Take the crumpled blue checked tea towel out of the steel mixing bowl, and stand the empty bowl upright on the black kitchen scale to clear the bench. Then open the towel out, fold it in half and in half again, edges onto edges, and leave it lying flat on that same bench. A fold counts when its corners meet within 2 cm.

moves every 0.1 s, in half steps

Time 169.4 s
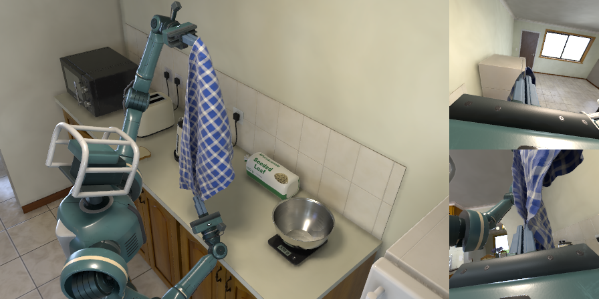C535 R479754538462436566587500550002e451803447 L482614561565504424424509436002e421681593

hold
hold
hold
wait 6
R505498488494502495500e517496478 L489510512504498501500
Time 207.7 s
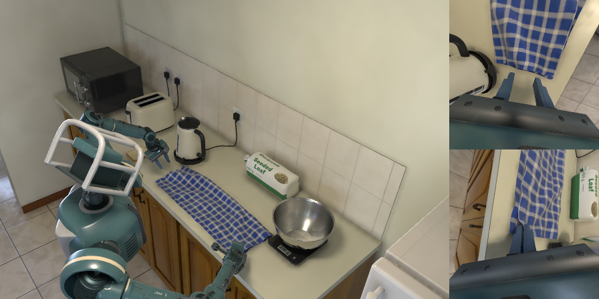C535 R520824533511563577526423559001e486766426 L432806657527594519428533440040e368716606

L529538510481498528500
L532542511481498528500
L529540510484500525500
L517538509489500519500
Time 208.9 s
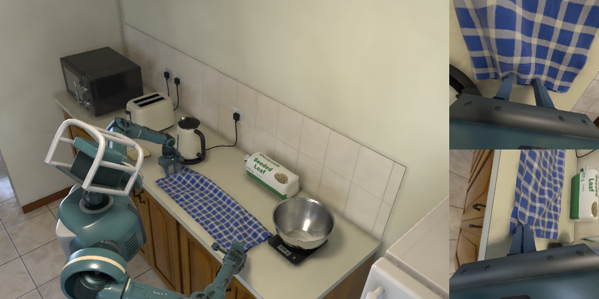C535 R520824533511563577526423559001e486766426 L439827663504600503423505436040e392730617

hold
L499482496
L497462490
L498446481503500498500
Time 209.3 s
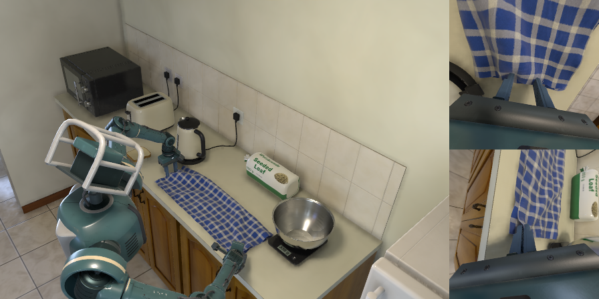C535 R520824534511563577526423559001e486766426 L439823662504600503423506436040e390728617

L501438476505500493500
L505434468507500489500
L509436463512500486500
L508448465512500486500
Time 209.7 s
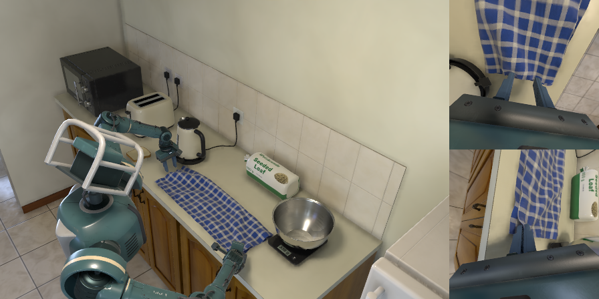C535 R520824534511563577526423559001e486766426 L440810655511599509424515437040e380719612

L507462474508500488500
L504482486
L502494496
hold
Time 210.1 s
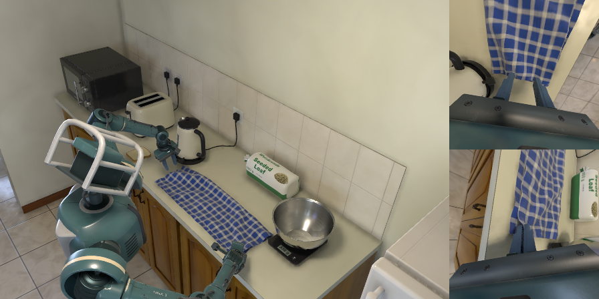C535 R520824534511563577526423559001e486766426 L440805652516598513425521437040e376716609

L500500500
R499500498 L503500498500498500494
R491502495 L518498484499492498500
R481502489 L535496470499484496500
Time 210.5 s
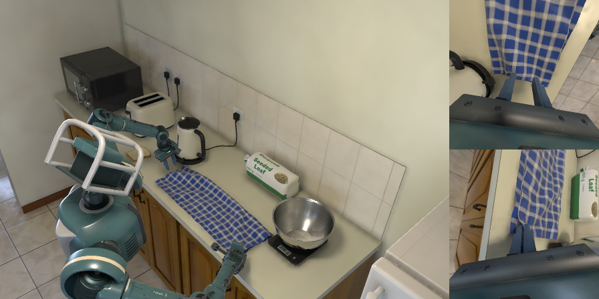C535 R519824533511563577526423559001e486766425 L442805651516598513427521435034e376715609

R473502486 L555496451498476491500
R472500484 L571494438497470490500
R472502484 L578492431494466489500
R472502484 L579492429496464488500
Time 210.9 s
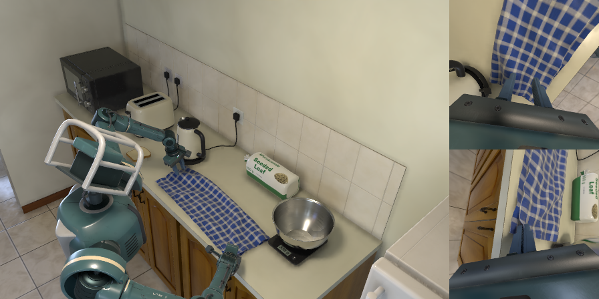C535 R514824530512563577526423559001e486764420 L455803639520597515442524422034e380716611

R472502484e502490483 L579492429496464488500
R470500485 L581492431497464490500e539540523
R474502487 L581494431496464488500
R478502489 L579494432496464488500
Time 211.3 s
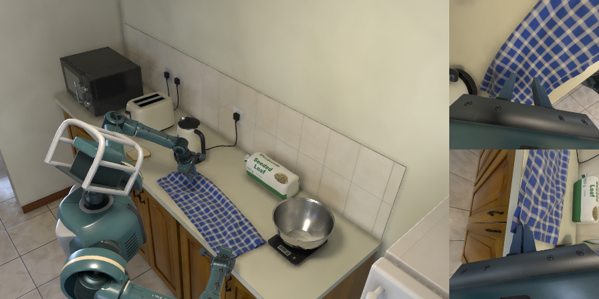C535 R508825527512563577526423559001e486763416 L472802625524595518466526409034e389723616

R487500493 L576496429494464489500
L577498426494464489500
L577502426494464489500
L579504422494464487500
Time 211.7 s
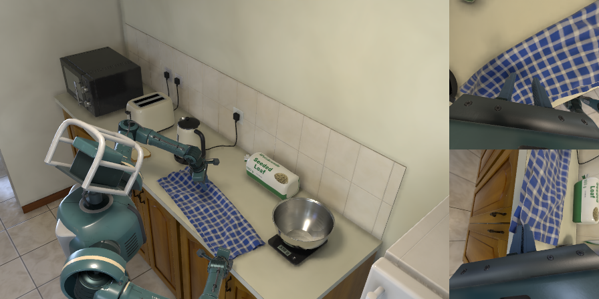C535 R507825526511563577526423559001e485764415 L488801609526594521493523403034e403735619

L576508422493466488500
L575510420493466488500
L572512420493466491500
L572514417491466489500
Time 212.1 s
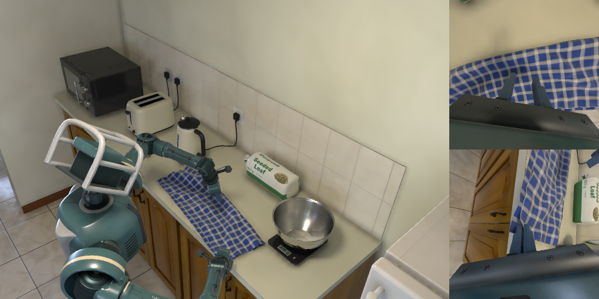C535 R507825526511563577526423559001e485764415 L503803593528593523519518403034e422750616

L571516418493466488500
L569516420493468488500
L569514420491468489500e587544446
L569516420491468489500e585536440
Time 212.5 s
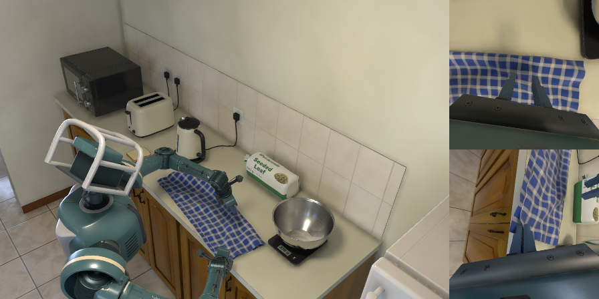C535 R507825526511563577526423559001e486764415 L518806576530592524542510410034e441762607

L570516421493468488500
L569514423493470488500
L554512436494476492500
L536508456495482494500
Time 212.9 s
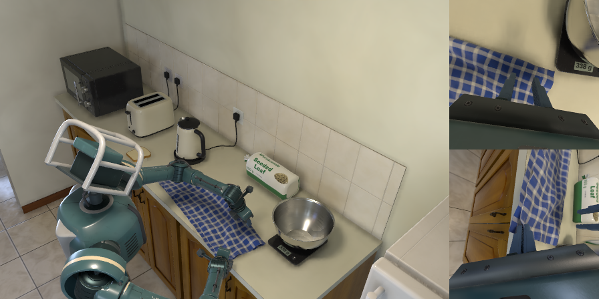C535 R507825526511563577526423559001e486764415 L532809560531592526561502421034e456768593

L518504478
hold
hold
hold
hold
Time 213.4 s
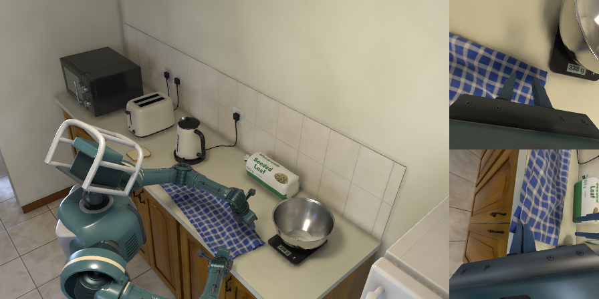C535 R507825526511563577526423559001e486764415 L534810558531591526564500423034e459769590

L500500500
R497502500
hold
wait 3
R495502497
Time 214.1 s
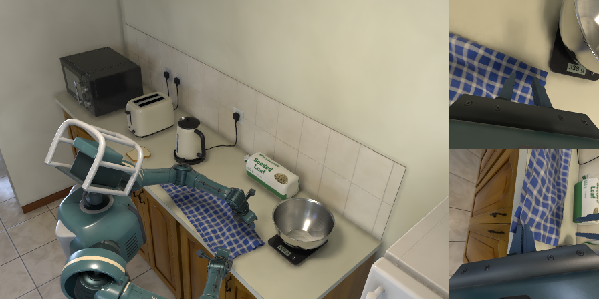C535 R506825526511563577526423559001e485764415 L534810558531591526564500423034e459769590

R489502493
R487502493
R488502494
hold
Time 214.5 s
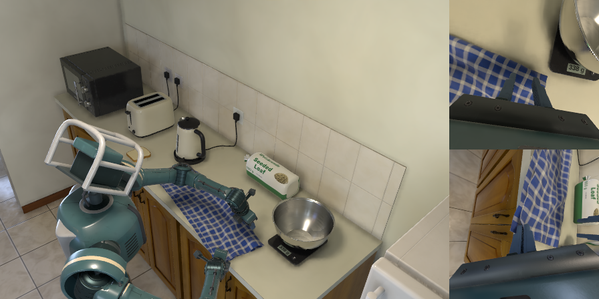C535 R504825525511563577526423559001e484766413 L534810558531591526564500423034e459769590

hold
hold
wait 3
R499500498500500500534 L504508486498504501500
L509514470498510504500
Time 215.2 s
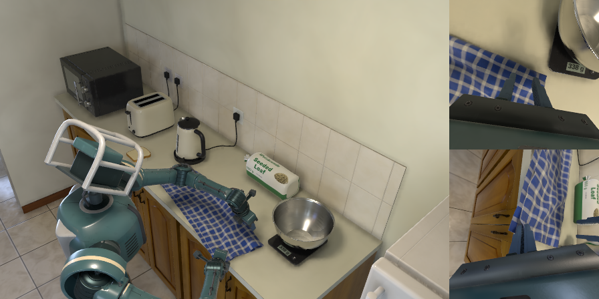C535 R503825524512563577526423559007e484766413 L535811556531592525563500422034e459770589

R500494497 L512520457497516505500
R501484494 L514520456495516507500
R498472478500502500500 L512520460495516507500
R490466465499506498500 L511516466497512505500
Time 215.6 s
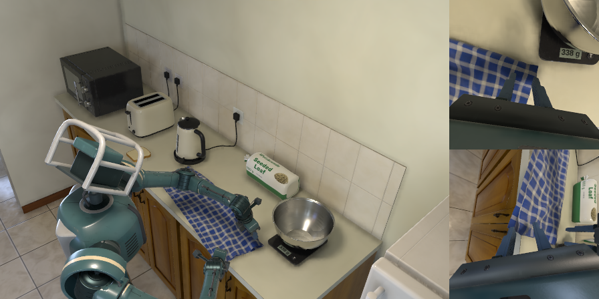C535 R503821521512563577526423559035e484765410 L537815547529594519553500415034e462771584

R480480468499516496500e470540455 L507508479498508501500
R476494483499526493500e446588471 L503502490
R477502490500534490500e436604487
R474504490499544486500
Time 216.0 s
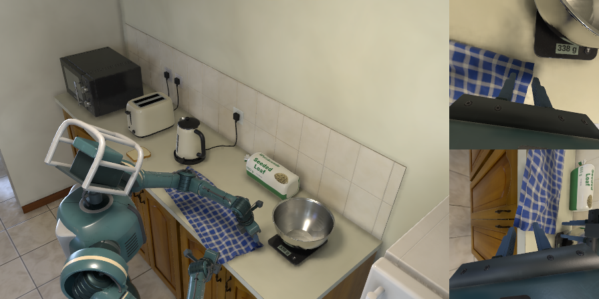C535 R499820517531562572533422553035e475778403 L538816545530594518551500414034e463771582

R468508489501554482500
R468508495504560479500e401614543
R473510501510564477500
R477512506513566474500
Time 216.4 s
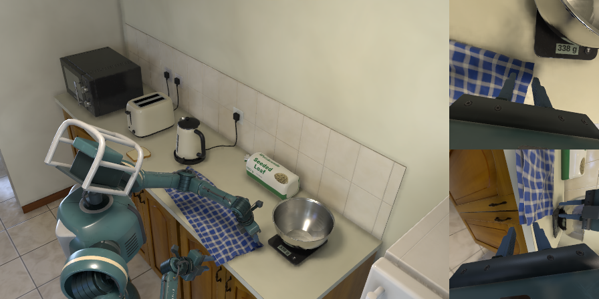C535 R493822515567553552541415533035e456801411 L538815545530594518551500414034e463772582

R477514510514566473500
R480518511516558469500e418546583
R489522512518546458500e442526569
R495520509514532456500
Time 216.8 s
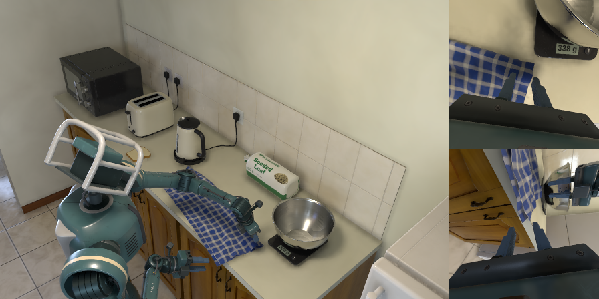C535 R490827517592528526527404508035e439811426 L538815545530594518551500414034e463771582

R498516507510518464500
R498508504507510477500
R501504502
hold
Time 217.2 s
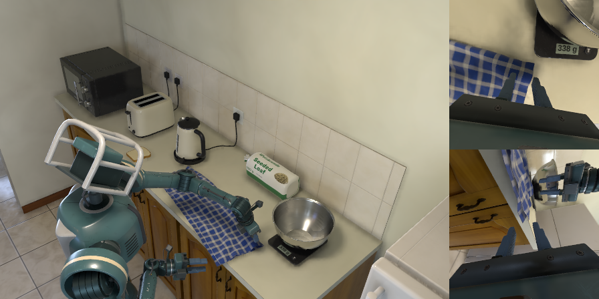C535 R490828518597514520514401503035e436812432 L538816545530594518551500414034e463772582

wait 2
R500500500
R503500500 L500502500500500500497
R515500503 L504506499498502501500
R532500505 L510514497497504505500
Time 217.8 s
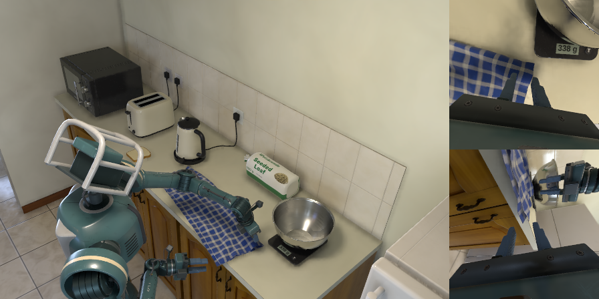C535 R491828518597514520514401503035e436812432 L538816545529594517551500414031e463772582

R543502506 L515518496497504505500
R546502507 L515520496497504505500
R549502507 L512518496497506505500
R547500508 L510514497497506505500
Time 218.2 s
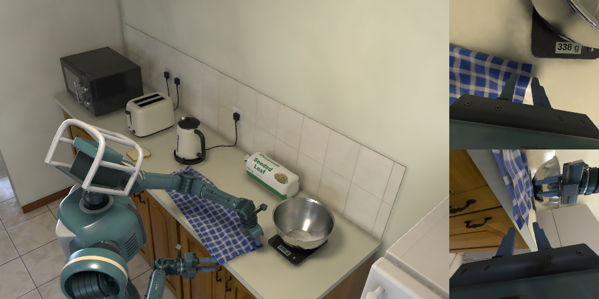C535 R500829519597514520514401503035e441810434 L541820545526596514548500412031e465772579

R542500508 L508508497
R535500505
R520502502
R508500501
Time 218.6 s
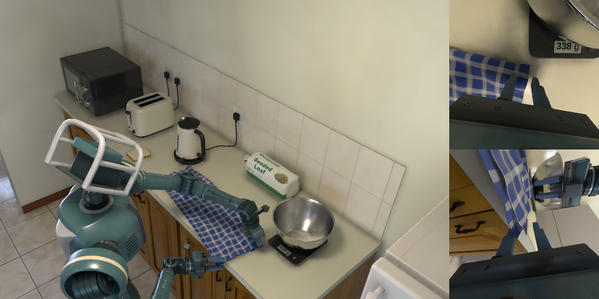C535 R507829520597514520514401503035e444809436 L542821544525596513547500412031e465772578

hold
R500500500
hold
R499500498500500500464
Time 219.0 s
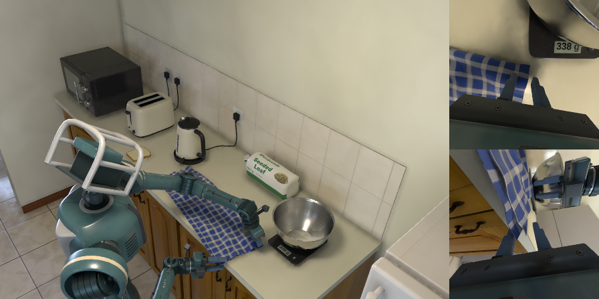C535 R508829520597514520514401503034e444809436 L542821544525596513547500412031e465772578

L501508502
R500500500 L502516503
L502522503
L502522503
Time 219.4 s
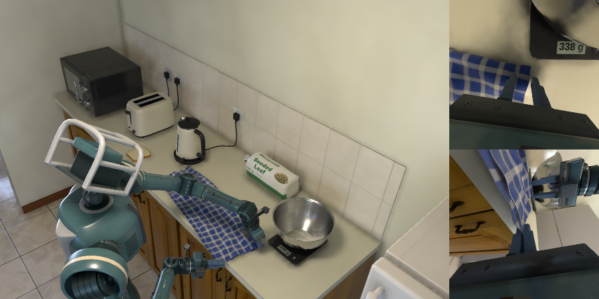C535 R508829520597514520514401503002e444809436 L542824545525596513547500412031e465773578

L502520503
L504516502
L503508500
hold
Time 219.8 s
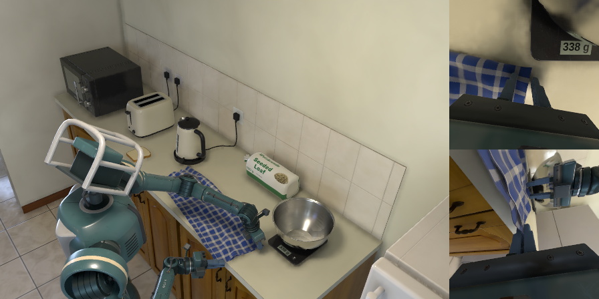C535 R508829520597514520514401503002e444809436 L543827545525596513547500412031e465774577

L500500500
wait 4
L500504500
L501508502
hold
